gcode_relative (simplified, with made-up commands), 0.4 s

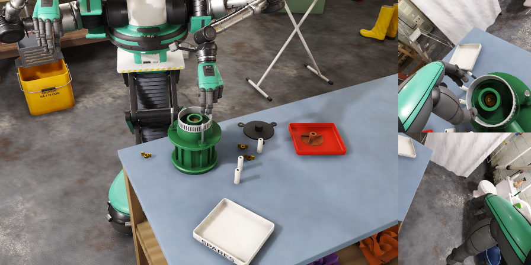R 362 -283 1241, 1 -1 -100, 100 0 1, 96, tips 15 -12 123, 21 106 124, 4 106 125, -13 107 122, -28 104 102. L 511 155 1059, -1 -5 -100, -100 -6 1, 54, tips 15 -13 124, 24 -81 125, 6 -81 125, -10 -40 66, -21 -39 60. Base. Camera 1574 -8 1782, -78 11 -61, 13 99 1

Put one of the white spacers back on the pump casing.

T2 G91 G1 X7.2 Y14.0 Z8.9 A0.0 B0.0 C0.0 S54.1
